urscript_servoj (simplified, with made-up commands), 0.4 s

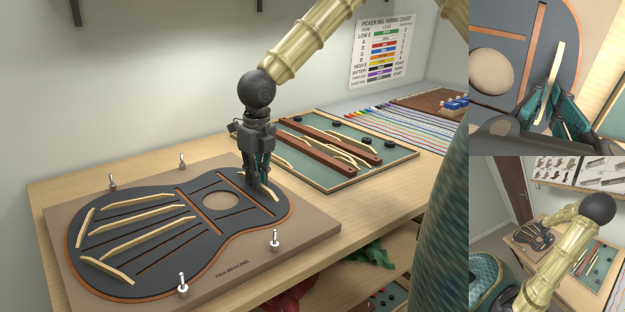R joints 134 18 45 119 -59 -51 82, 596 -3 52, 0 0 -100, -17 -99 0, 9. Torso joints 491. Base. Camera 63 554 501, 66 -60 -45, -68 -73 -2
servoj([2.3404, 0.3178, 0.7887, 2.0780, -1.0237, -0.8954, 1.4314])
rq_move(234)
set_torso([0.491])
set_base([0.000, 0.000, 0.0000])

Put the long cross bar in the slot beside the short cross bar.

servoj([2.3428, 0.3245, 0.7964, 2.0784, -1.0222, -0.9060, 1.4312])
rq_move(211)
set_base([0.000, 0.000, 0.0001])
